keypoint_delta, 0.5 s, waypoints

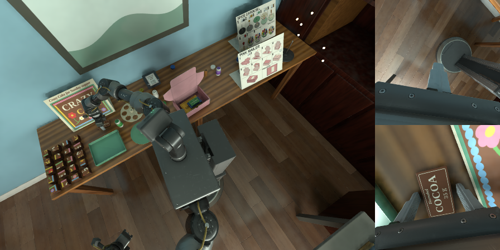R -747 1205 562, -16 99 -5, -29 0 96, 76. L -341 911 -146, -10 97 24, 62 -13 77, 0. Base. Camera 1219, -5 91 41, 100 6 0

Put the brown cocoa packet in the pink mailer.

R501499501491500525506501471 L501500500499500500499500500 B500500500
